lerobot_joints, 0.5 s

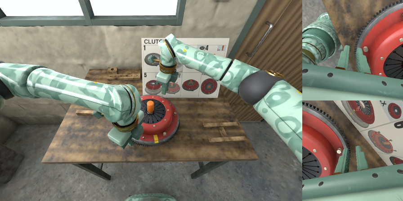R joints 85 13 -78 68 -143 114 -46, 572 -68 97, 0 0 -100, 88 -48 0, 17. L joints 94 26 -98 129 113 -102 16, 325 68 98, 0 0 -100, 87 -50 0, 17. Torso joints 303. Base. Head 0 50. Camera 157 0 514, 64 0 -77, 0 -100 0
{"right_j1.pos": 85.3, "right_j2.pos": 12.5, "right_j3.pos": -78.0, "right_j4.pos": 67.8, "right_j5.pos": -143.3, "right_j6.pos": 114.4, "right_j7.pos": -45.5, "right_grip.pos": 15, "left_j1.pos": 94.5, "left_j2.pos": 26.1, "left_j3.pos": -97.9, "left_j4.pos": 129.2, "left_j5.pos": 112.9, "left_j6.pos": -102.2, "left_j7.pos": 15.6, "left_grip.pos": 15, "t1.pos": 303.1, "forward.pos": 0.0, "left.pos": 0.0, "turn_left.pos": 0.0, "pan.pos": 0.0, "tilt.pos": 50.0}

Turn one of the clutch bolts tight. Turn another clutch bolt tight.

{"right_j1.pos": 83.9, "right_j2.pos": 11.0, "right_j3.pos": -78.4, "right_j4.pos": 66.8, "right_j5.pos": -144.0, "right_j6.pos": 112.8, "right_j7.pos": -44.1, "right_grip.pos": 15, "left_j1.pos": 92.3, "left_j2.pos": 24.8, "left_j3.pos": -98.9, "left_j4.pos": 127.5, "left_j5.pos": 110.0, "left_j6.pos": -101.7, "left_j7.pos": 15.3, "left_grip.pos": 15, "t1.pos": 303.1, "forward.pos": 0.1, "left.pos": 0.0, "turn_left.pos": 0.0, "pan.pos": -0.1, "tilt.pos": 50.0}
